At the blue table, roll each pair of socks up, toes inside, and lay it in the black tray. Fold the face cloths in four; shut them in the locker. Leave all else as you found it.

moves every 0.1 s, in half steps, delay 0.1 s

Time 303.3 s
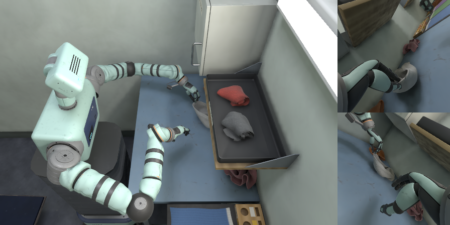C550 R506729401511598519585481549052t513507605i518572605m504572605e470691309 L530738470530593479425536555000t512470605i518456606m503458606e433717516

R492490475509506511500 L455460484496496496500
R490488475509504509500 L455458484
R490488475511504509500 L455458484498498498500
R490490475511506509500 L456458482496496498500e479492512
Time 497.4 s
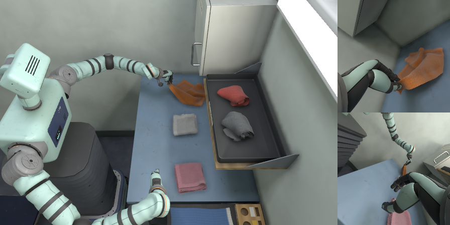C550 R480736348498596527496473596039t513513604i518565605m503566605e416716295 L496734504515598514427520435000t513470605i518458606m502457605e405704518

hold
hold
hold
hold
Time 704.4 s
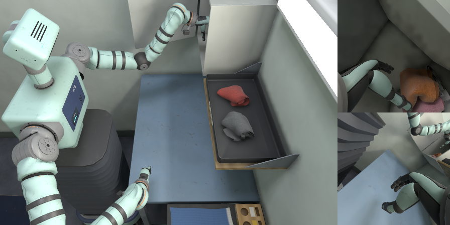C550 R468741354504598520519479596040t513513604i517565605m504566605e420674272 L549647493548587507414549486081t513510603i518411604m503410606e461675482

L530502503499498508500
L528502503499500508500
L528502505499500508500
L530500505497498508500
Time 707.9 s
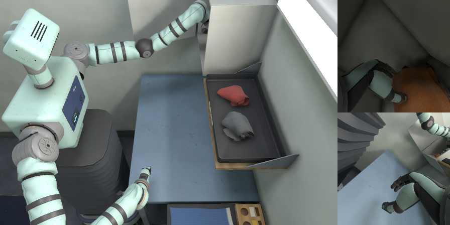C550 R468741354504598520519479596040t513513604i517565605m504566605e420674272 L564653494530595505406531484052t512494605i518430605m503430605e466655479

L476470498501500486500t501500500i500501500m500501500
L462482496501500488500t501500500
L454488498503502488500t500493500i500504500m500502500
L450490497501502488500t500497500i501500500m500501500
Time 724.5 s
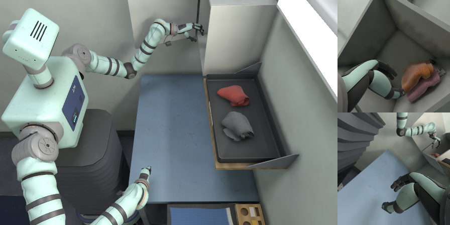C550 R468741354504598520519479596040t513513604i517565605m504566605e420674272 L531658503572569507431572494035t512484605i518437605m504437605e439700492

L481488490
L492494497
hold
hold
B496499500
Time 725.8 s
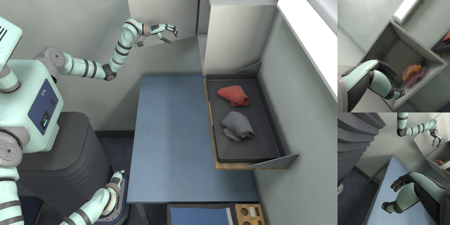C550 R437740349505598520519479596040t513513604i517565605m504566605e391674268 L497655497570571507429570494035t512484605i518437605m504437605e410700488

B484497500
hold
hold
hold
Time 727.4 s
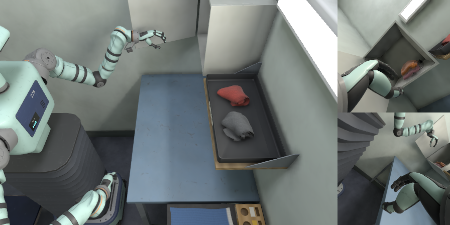C550 R430741348504598520519479596040t513513604i517565605m504566605e382674266 L485663495572570500432570479028t513479604i518439605m504438605e395708482

L464546499471490493500
L462546498471490493500
L460546498471488493500e454536459
L460546498471488493500e442532478
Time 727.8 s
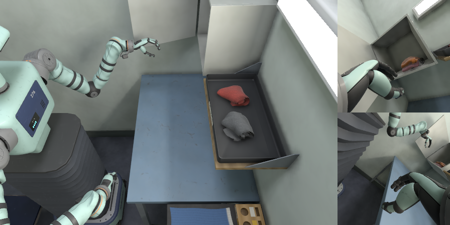C550 R430741348504598520519479596040t513513604i517565605m504566605e382674266 L477674494576565491438566458032t513482604i518439605m504438605e386717472

L462544498471488493500e432526494
L462544498471490493500e430522497
L462546500470490495500e430518495
L461538512470488495500e438514498
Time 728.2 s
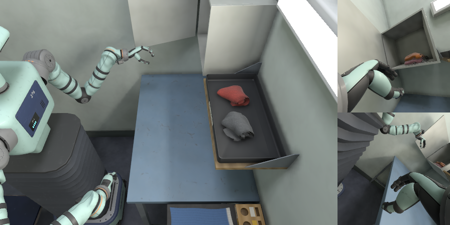C550 R430741348504598520519479596040t513513604i517565605m504566605e382674266 L469684493580558484446557438032t513483604i518439605m504438605e371724469

L460528522471488493500e443508503
L457524526471490493500e445506505
L457522528471490493500e447504505
L457522528471490493500e447502503
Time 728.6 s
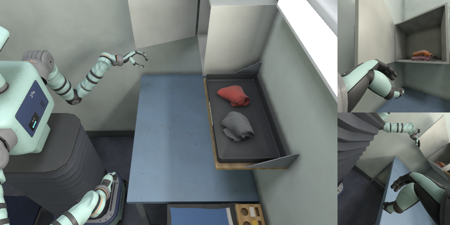C550 R430741348504598520519479596040t513513604i517565605m504566605e382674266 L460691497584550479455544422032t513483604i518439605m504438605e358726469

L457524528471488493500e448500501
L459524528471488493500e450498501
L459524526471488493500e450496501
L457524526471488493500e450496501
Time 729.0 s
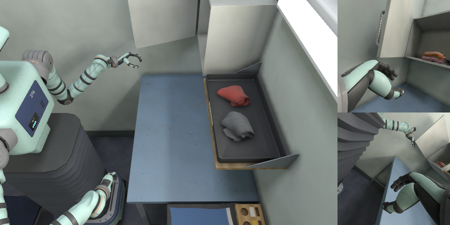C550 R430741348504598520519479596040t513513604i517565605m504566605e382674266 L451697503589540476464526411032t513483604i518439605m504438605e346726469

L457522528471490493500e452494499
L457522528471490493500e454492502
L459518528473490493500e453488508
L470494541481500488500e458478540
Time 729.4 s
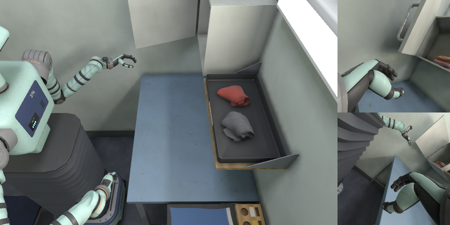C550 R430741348504598520519479596040t513513604i517565605m504566605e382674266 L442702509593529476473507404032t513483604i518439605m504438605e335725470

L479466554490510483500e461464575
L482454563494512483500e459452589
L484452563494512481500e461442589
L484452561494514481500e459428589
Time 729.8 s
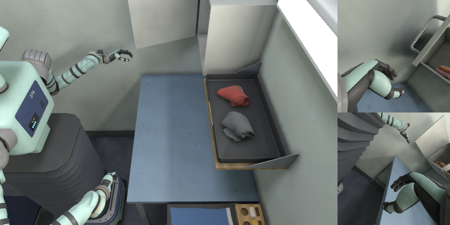C550 R430741348504598520519479596040t513513604i517565605m504566605e382674266 L437697520594516469469499405032t513483604i518439605m504438605e326717484

L485450557494514481500
L499444536495510485500
L515440515497506490500
L522440506497504492500
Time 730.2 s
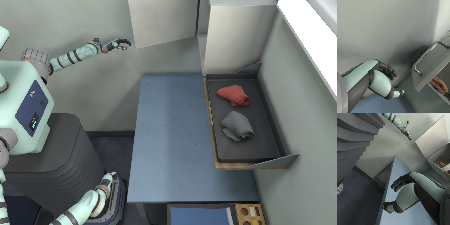C550 R430741348504598520519479596040t513513604i517565605m504566605e382674266 L435685531591503460460500409032t513483604i518439605m504438605e319701502

L524440506497504494500
L522438506497504494500
L520438506497504492500
L520438506497506492500
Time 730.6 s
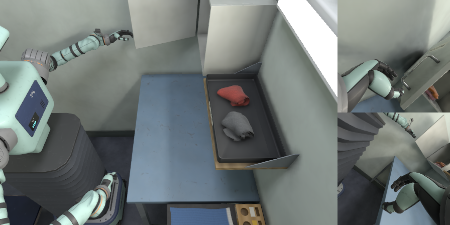C550 R430741348504598520519479596040t513513604i517565605m504566605e382674266 L440672533590497456456499410032t513483604i518439605m504438605e325697508

L520444506499506494500
L512464503498502496500
hold
hold
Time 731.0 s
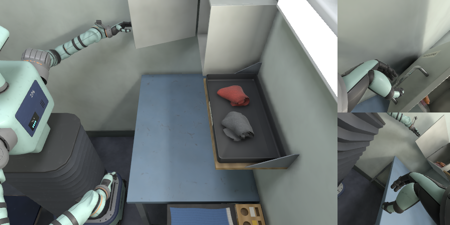C550 R430741348504598520519479596040t513513604i517565605m504566605e382674266 L444662534588492453453500412032t513483604i518439605m504438605e330692513

hold
hold
hold
L496496498
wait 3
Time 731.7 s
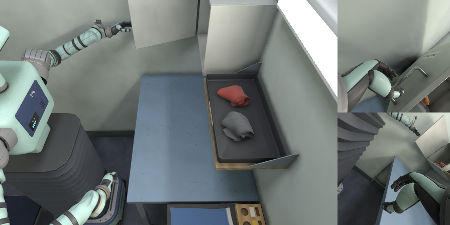C550 R430741348504598520519479596040t513513604i517565605m504566605e382674266 L444661534588491453453500412032t513483604i518439605m504438605e330693513

L510496499500502500500
L522496498500504500500
L526496496500504500500
L524498498500504500500
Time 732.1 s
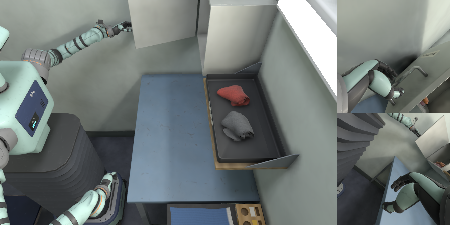C550 R430741348504598520519479596040t513513604i517565605m504566605e382674266 L447661534587491452451500413032t513483604i518439605m504438605e332692514

L518496498
L515496495
L513496495
L511496495
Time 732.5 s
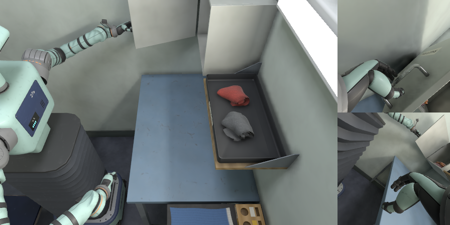C550 R430741348504598520519479596040t513513604i517565605m504566605e382674266 L452661533586491450450500413032t513483604i518439605m504438605e336691516

L511496495
L511498495
L506498497
hold
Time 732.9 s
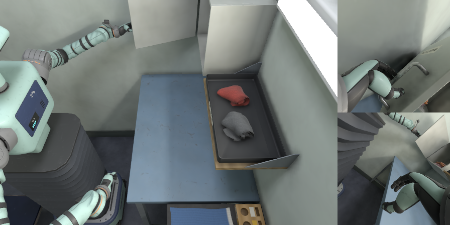C550 R430741348504598520519479596040t513513604i517565605m504566605e382674266 L455661532586491450450500413032t513483604i518439605m504438605e339693516

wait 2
Lt500496500i500505500m500505500
L498496500
Lt500496500i500505500m500505500
Lt500496500i500505500m500505500
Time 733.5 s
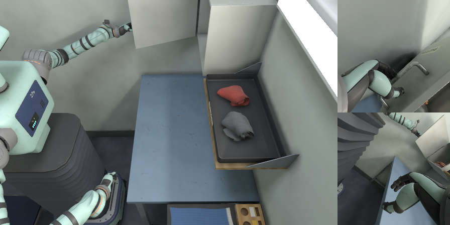C550 R430741348504598520519479596040t513513604i517565605m504566605e382674266 L455661532586491450450500413026t513480604i518442605m504442605e340693516

Li500505500m500505500
Lt500497500i500505500m500505500
Lt500496500i500505500m500505500
Li500505500m500505500
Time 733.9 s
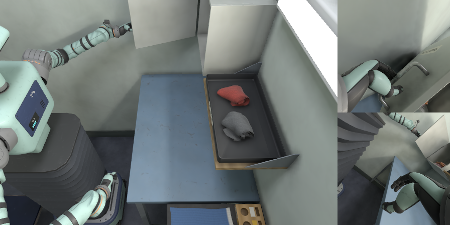C550 R430741348504598520519479596040t513513604i517565605m504566605e382674266 L455661532586491450450500413017t513477604i518447605m504447605e340693516

Lt500496500i500505500m500505500
Lt500496500i500506500m500505500
Lt500496500i500506500m500505500
Lt500496500i500505500m500505500
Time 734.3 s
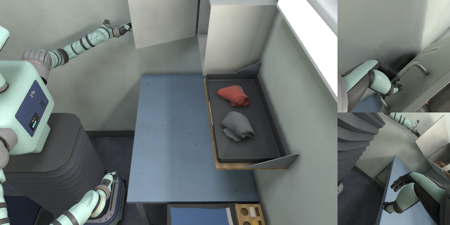C550 R430741348504598520519479596040t513513604i517565605m504566605e382674266 L455661532586491450450500413007t513472604i518453606m504453605e340693516

Lt500496500
Lt500496500
Lt500496500
Lt500498499i499505498m500501499
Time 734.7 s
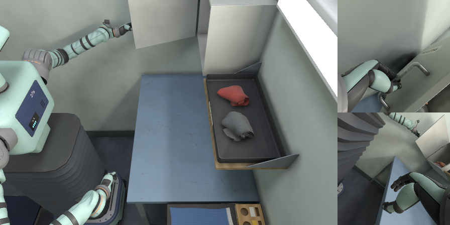C550 R430741348504598520519479596040t513513604i517565605m504566605e382674266 L455661532586491450450500413000t513468605i518457606m504458605e340693516

Lt500492497i499509497m500503498
Lt501487494i498512495m500505497
Lt502485494i499512495
hold
Lt502487495i499512495
Lt501486495m500503499
